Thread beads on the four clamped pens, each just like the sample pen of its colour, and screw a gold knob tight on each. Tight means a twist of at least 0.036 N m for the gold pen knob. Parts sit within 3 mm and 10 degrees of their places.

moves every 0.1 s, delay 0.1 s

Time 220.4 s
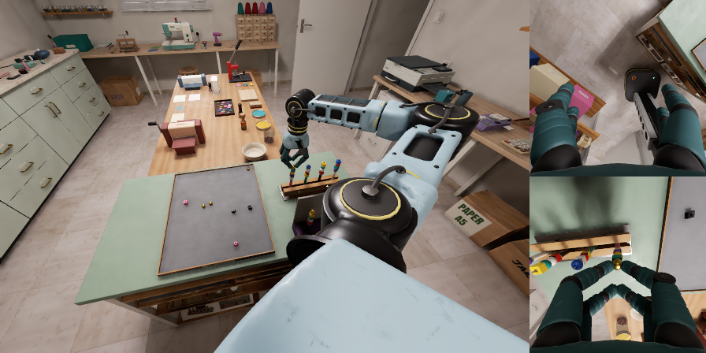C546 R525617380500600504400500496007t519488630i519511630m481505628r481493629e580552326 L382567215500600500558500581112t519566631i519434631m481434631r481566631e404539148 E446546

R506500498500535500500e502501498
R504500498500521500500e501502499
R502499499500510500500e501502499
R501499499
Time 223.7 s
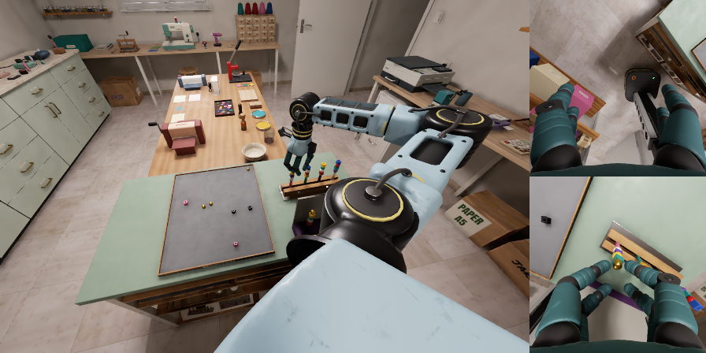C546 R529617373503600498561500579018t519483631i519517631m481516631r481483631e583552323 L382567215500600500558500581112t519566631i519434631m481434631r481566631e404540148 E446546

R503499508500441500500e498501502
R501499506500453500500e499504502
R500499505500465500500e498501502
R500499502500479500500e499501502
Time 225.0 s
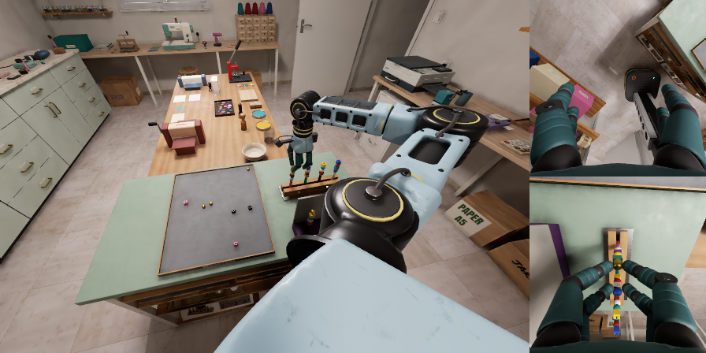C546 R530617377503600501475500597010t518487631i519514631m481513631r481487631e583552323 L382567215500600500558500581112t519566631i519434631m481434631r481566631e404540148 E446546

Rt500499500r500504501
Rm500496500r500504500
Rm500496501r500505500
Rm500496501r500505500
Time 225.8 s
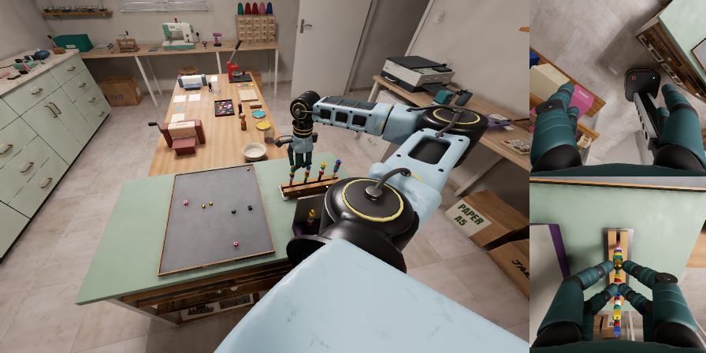C546 R530618376503600501476500597008t518488631i519512630m481507630r481494631e583552323 L382567215500600500558500581112t519566631i519434631m481434631r481566631e404540148 E446546

R501499494500532500500
R500499493501543500500t500513494r500519490
R499499491501554500500
R497499490500561500500e502502498
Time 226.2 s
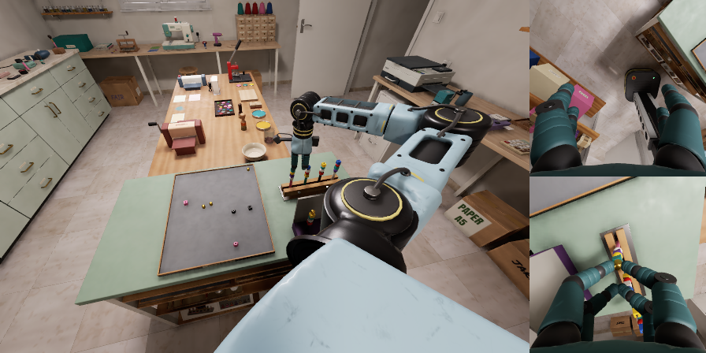C546 R530618375504600500516500599006t518489631i519512630m481506630r481495630e583552323 L382567215500600500558500581112t519566631i519434631m481434631r481566631e404540148 E446546

R495499490500565500500
R493499491500567500500
R492499493500568500500
R491499494500568500500e499502502
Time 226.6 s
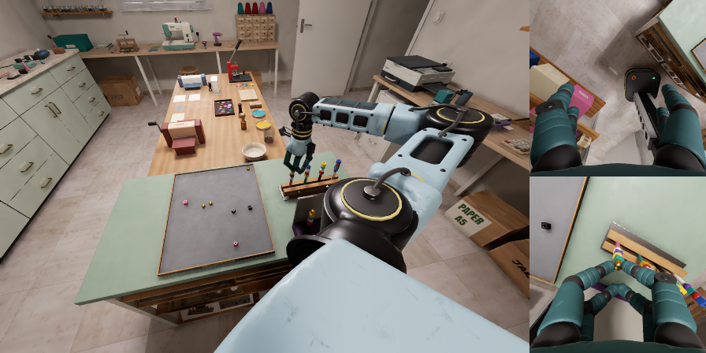C546 R528617372503600497581500559006t518489630i519512630m481506630r481495630e583552322 L382567215500600500558500581112t519566631i519434631m481434631r481566631e404539148 E446546

R490499496500567500500
R490499498500567500500
R490499500501567500500
R491499502501568500500
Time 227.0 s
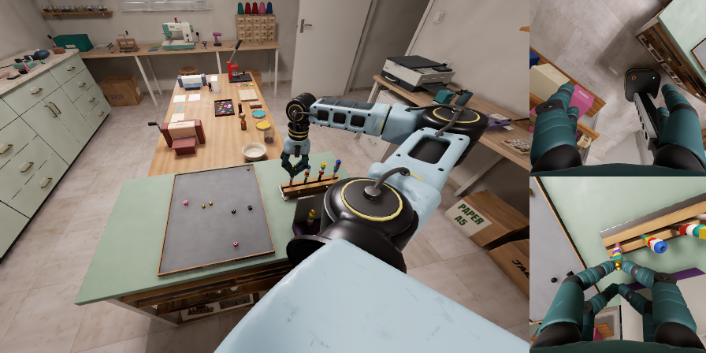C546 R524617371500600496598499481006t518490630i519512630m481506630r481495630e583552323 L382567215500600500558500581112t519566631i519434631m481434631r481566631e404539148 E446546

R491499504501568500500e496503505
R493499506500567501500
R494499507500567501500
R496499508500567500500
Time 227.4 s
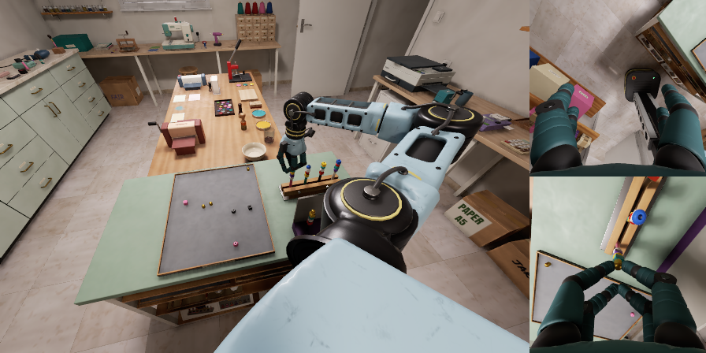C546 R521617373497600498553500415006t518489630i519512630m481506630r481495630e581552325 L382567215500600500558500581112t519566631i519434631m481434631r481566631e404539148 E446546

R498499509500568500500
R500499509501568500500e498503503
R502499509501568500500
R504499508500567500500
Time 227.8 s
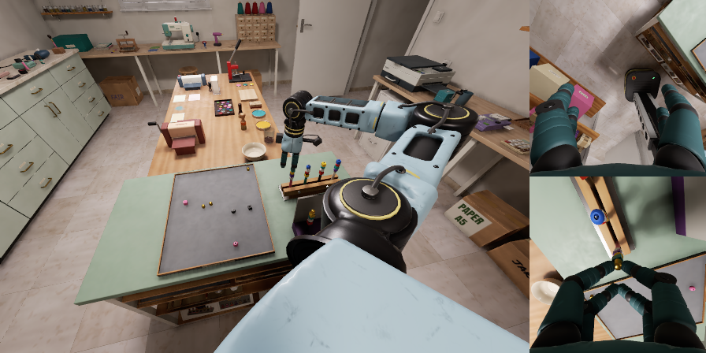C546 R521617377497600501474500403006t518489630i519512630m481506630r481495630e580552326 L382567215500600500558500581112t519566631i519434631m481434631r481566631e404539148 E446546

R506499507500567500500
R508499506500567500500
R508499504501563500500e501500499
R508499502501556500500e501501499
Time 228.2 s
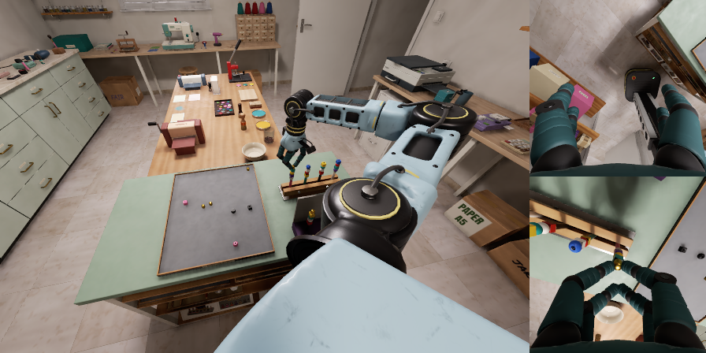C546 R523617379498600503412500452007t518489630i519512630m481506630r481495630e580552327 L382567215500600500558500581112t519566631i519434631m481434631r481566631e404539148 E446546

R506499500500545500500e501502499
R505499499500534500500
R503499499500521500500
hold
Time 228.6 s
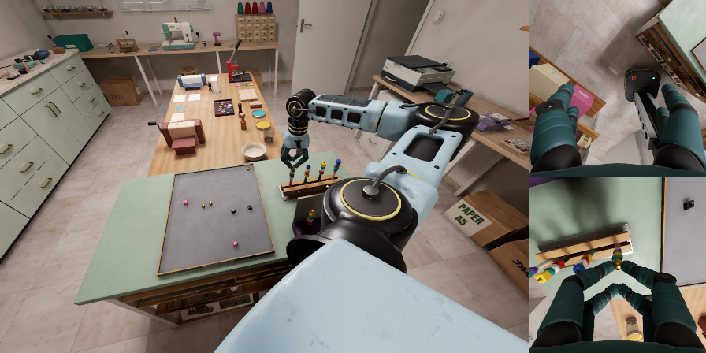C546 R525617380500600503400500502006t518489630i519511630m481506630r481495630e580552326 L381566215500600500558500581112t519566631i519434631m481434631r481566631e404539148 E446546

hold
hold
hold
Rt500507497i500490496m500491495r500510495
R500497499t500499500i500499500m500501500r500501500
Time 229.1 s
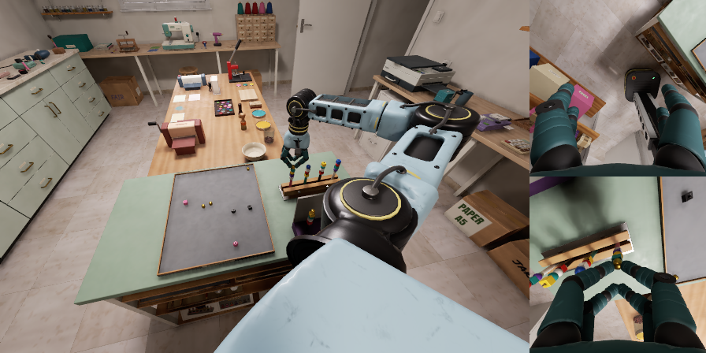C546 R526617380500600503400500508006t518489630i519511630m481506630r481495630e580552326 L381566215500600500558500581112t519566631i519434631m481434631r481566631e404539148 E446546

R500490498t500498500i500502500m500502500r500498500
R499482499500498500500t500497500i500504500m500503500r500496500
R495479501500490500500t500493500i500508500m500509500r500488500
R489481504500481500500t501495500i500506500m500509500r500488500
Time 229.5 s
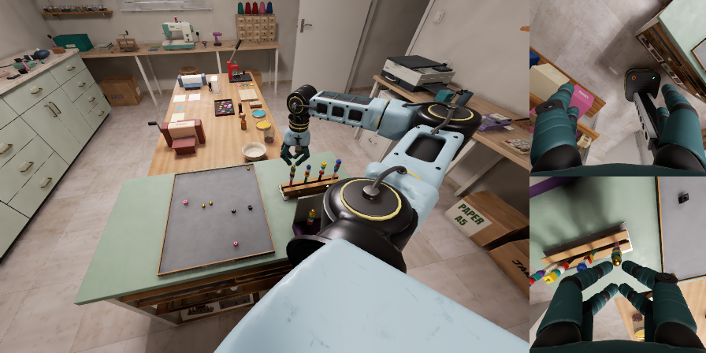C546 R525613380500600504400500506012t518485631i519514630m481509630r481492631e581552325 L382566215500600500558500581112t519566631i519434631m481434631r481566631e404539148 E446546

R483491508500471500500t501497500m500508500
R478502511500464500500
R475509512500460500500i500501500
R475511512501458500500i500501501m500501501
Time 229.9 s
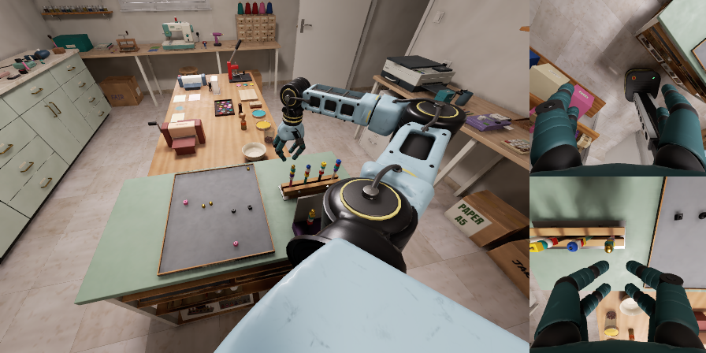C546 R519611383499600503404500471022t519481631i519519630m481518630r481482631e577552329 L382566215500600500558500581112t519566631i519434631m481434631r481566631e404539148 E446546

R475512511501458500500
R475513511501458500500
R475514511500458500500
R475514511500458500500
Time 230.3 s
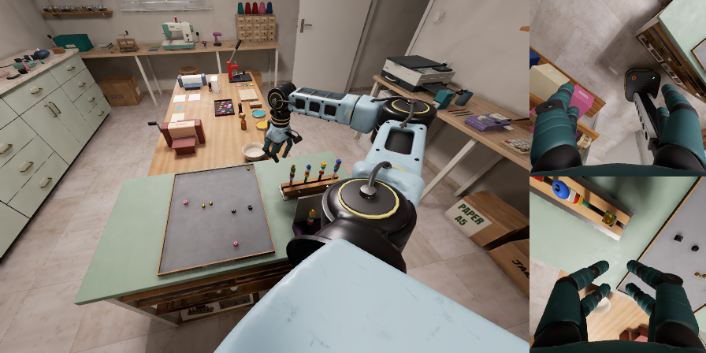C546 R510616388498600502431500428023t519481631i519520631m481519631r481481631e570554335 L382566215500600500558500581112t519566631i519434631m481434631r481566631e404539148 E446546

R475515512501458500500
R475516512501458501500
R475517511501458501500
R475517511501458501500e472506513
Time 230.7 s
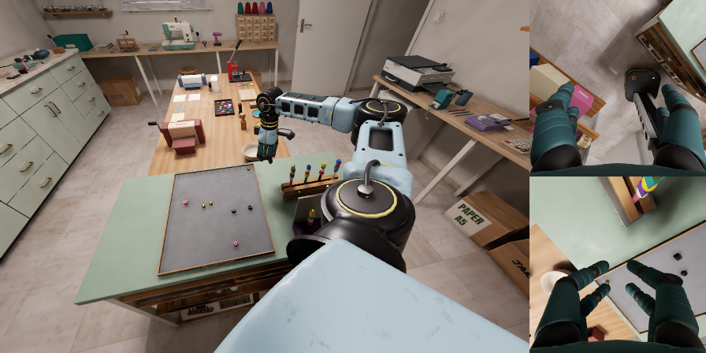C546 R501621392497600500476499403023t519481631i519520631m481519631r481481631e561557341 L382566215500600500558500581112t519566631i519434631m481434631r481566631e405539148 E446546

R475518511501458500500
R475518512501459500500
R475519512501459500500
R475520512501458500500
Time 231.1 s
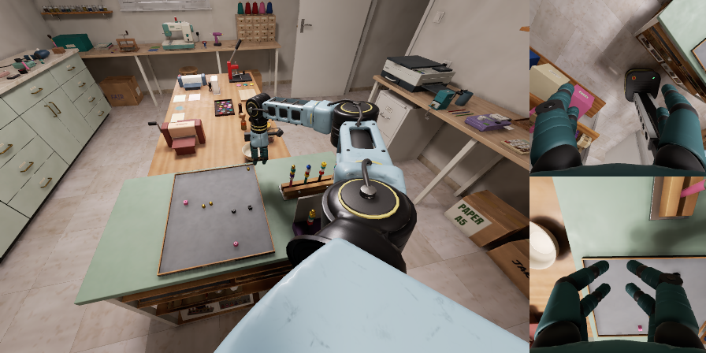C546 R492628397497600498526499403023t519481631i519520631m481519631r481481631e550559345 L382567215500600500558500581112t519566631i519434631m481434631r481566631e405539148 E446546

R475521512501458501500
R475523511501459501500
R477525510501462500500
R480526509501466500500
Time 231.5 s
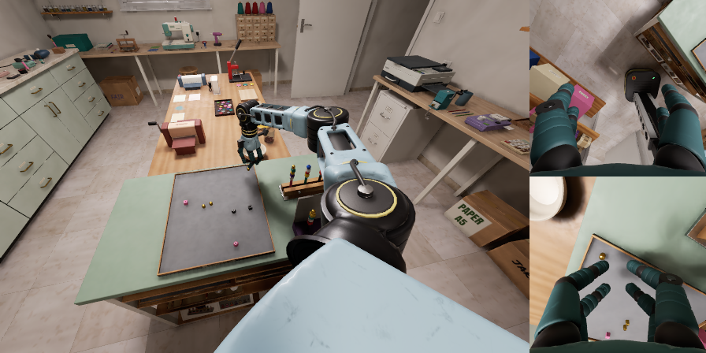C546 R483636401498600496569499428023t519481631i519520631m481519631r481481631e537564347 L382567215500600500558500581112t519566631i519434631m481434631r481566631e405539148 E446546

R486526506501476500500
R492524504501485500500
R497516502
hold
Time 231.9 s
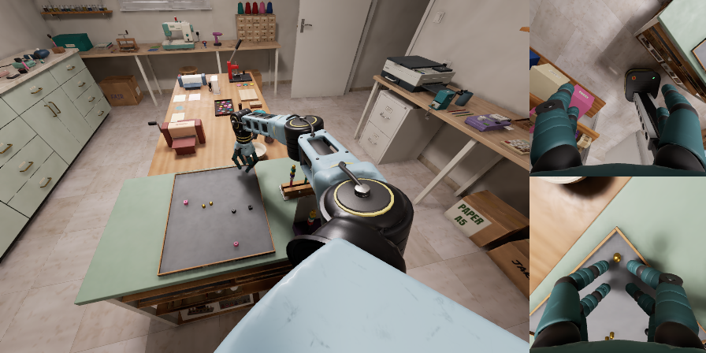C546 R479645403499600496587499450023t519481631i519520631m481519631r481481631e525569346 L382567215500600500558500581112t519566631i519434631m481434631r481566631e405539147 E446546

R501501499
hold
hold
R501500499
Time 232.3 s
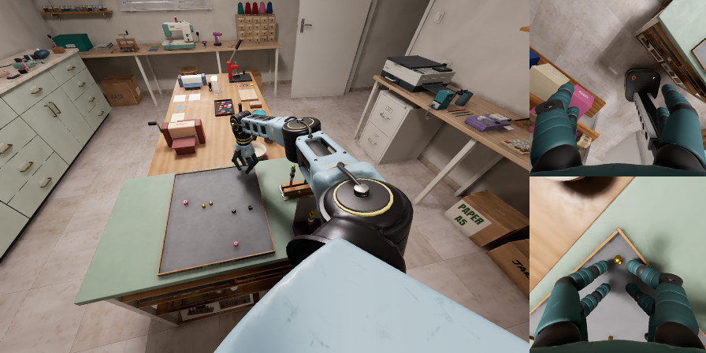C546 R478646403499600497587499451023t519481631i519520631m481519631r481481631e523570346 L382567215500600500558500581112t519566631i519434631m481434631r481566631e405539147 E446546

R501502498
R502504498
R502505498
R501505498
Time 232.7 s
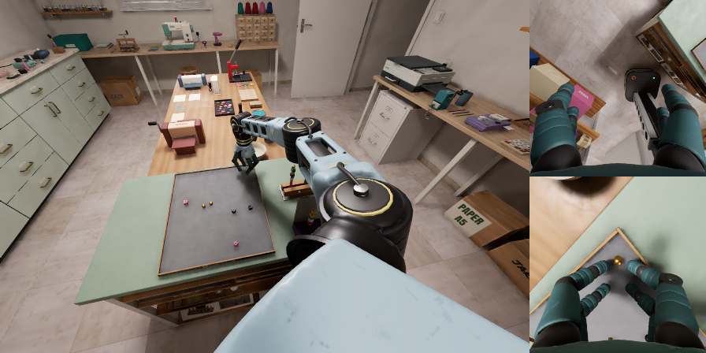C546 R479647403499600497587499451023t519481631i519520631m481519631r481481631e523570346 L382567215500600500558500581112t519566631i519434631m481434631r481566631e405539148 E446546

R501505498
R501504498
R501503499
R500502499
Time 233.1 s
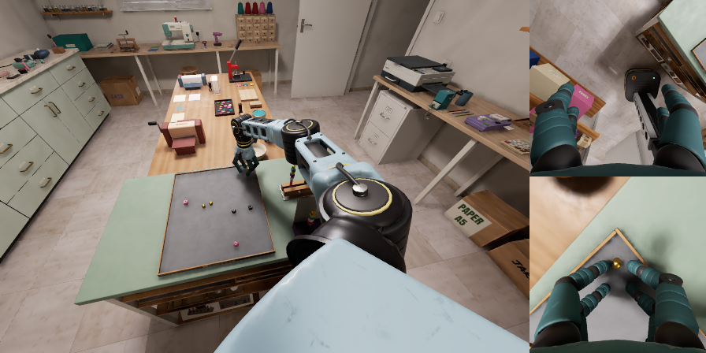C546 R479649403499600497587499451023t519481631i519520631m481519631r481481631e523571346 L382567215500600500558500581112t519566631i519434631m481434631r481566631e405539147 E446546

R500502499
R500503499
R501503499
R501503499
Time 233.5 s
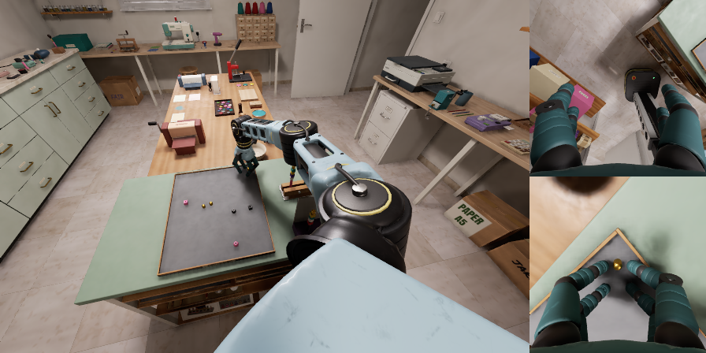C546 R479650403499600497587499451023t519481631i519520631m481519631r481481631e522572346 L382567215500600500558500581112t519566631i519434631m481434631r481566631e405539148 E446546

R501499499
hold
Rt500499501
hold
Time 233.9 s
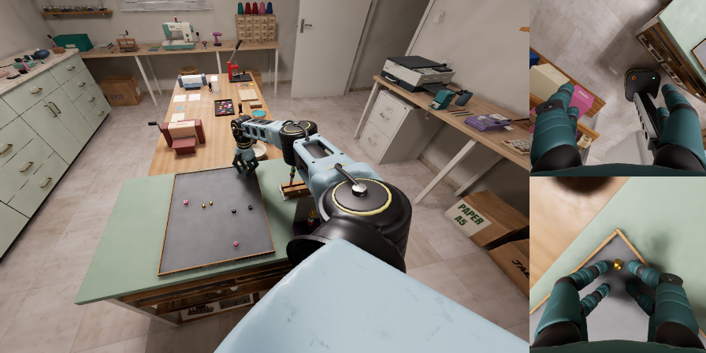C546 R479650403499600497587499451023t519481631i519520631m481519631r481481631e522572345 L382567215500600500558500581112t519566631i519434631m481434631r481566631e405539148 E446546

hold
Rt500499500
Rt500506500i500495500m500494500r500504501
R501499498500500501500
Rt500506500i500494500m500494500r500505500
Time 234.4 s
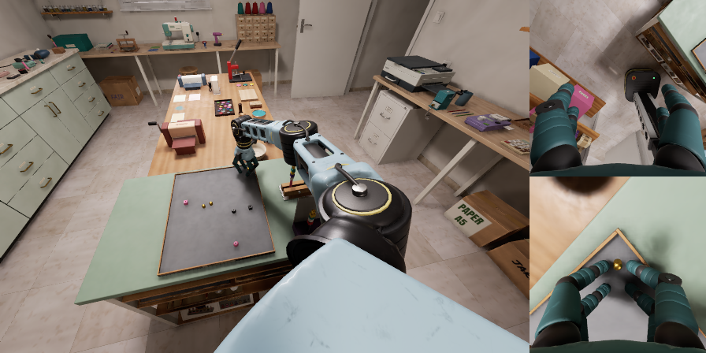C546 R479650403499600497587499451018t519483631i519518631m481516631r481483631e522572346 L382567215500600500558500581112t519566631i519434631m481434631r481566631e405539148 E446546

R501499498t500506500i500494500m500494500r500506500
Rt500506500i500495500m500494500r500506500
R500500498t500501500i500499500m500494500r500506500
Rt500500499m500494500r500506500
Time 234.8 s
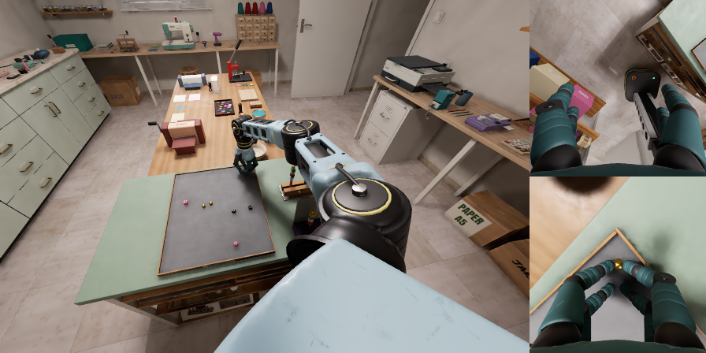C546 R479650403498600497587500451009t519489632i519514632m481509631r481489631e523571346 L382567215500600500558500581112t519566631i519434631m481434631r481566631e405539148 E446546

Rr500506500
Rt500506498i500493498m500496498r500504498
Rt500509497i500489496m500492495r500507495
hold
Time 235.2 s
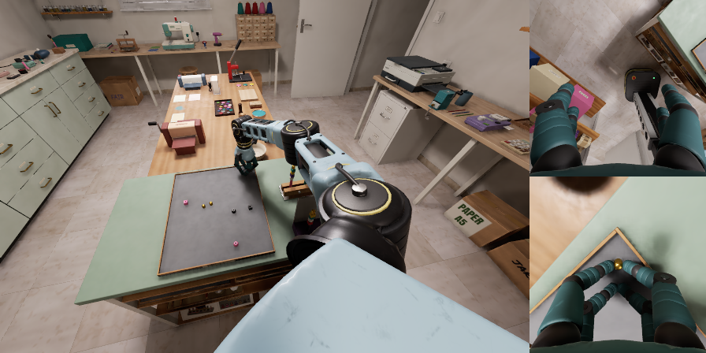C546 R479650403498600497587500451008t519489631i519514632m481506631r481493631e523571346 L382567215500600500558500581112t519566631i519434631m481434631r481566631e405539148 E446546

Rr500506497
Rt500506498m500494497
hold
hold
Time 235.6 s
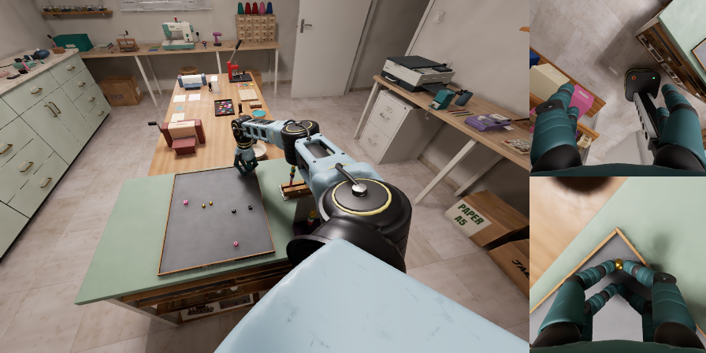C546 R479650403498600497587500451008t519490631i519514632m481505630r481493630e523571346 L382567215500600500558500581112t519566631i519434631m481434631r481566631e405539148 E446546

R500492499
R502483499500499501500
R509470498501495501500
R520461494501489500500
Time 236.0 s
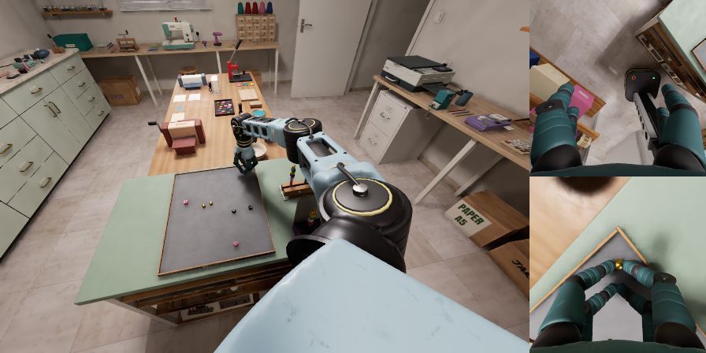C546 R479647403498600497588500452008t519490631i519513632m481505630r481493630e524570346 L382567215500600500558500581112t519566631i519434631m481434631r481566631e405539147 E446546

R537457489500479500500
R551457485499470500500
R561459483499465500500
R564460481499463500500
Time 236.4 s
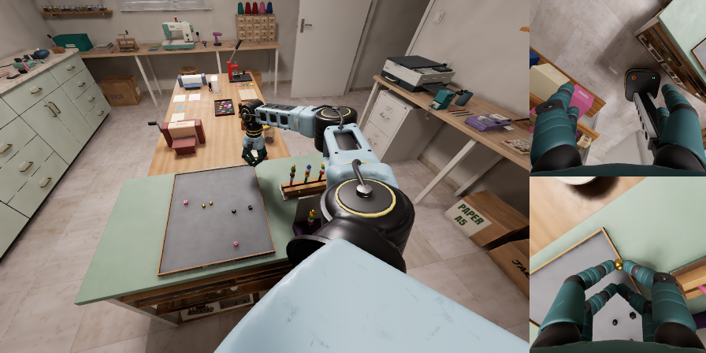C546 R491633399498600498597501476008t519490631i519513632m481505630r481493630e541563347 L382567215500600500558500581112t519566631i519434631m481434631r481566631e405539147 E446546

R565461479499462499500
R565462478499461499500
R565465477499460499500
R565467475499460499500
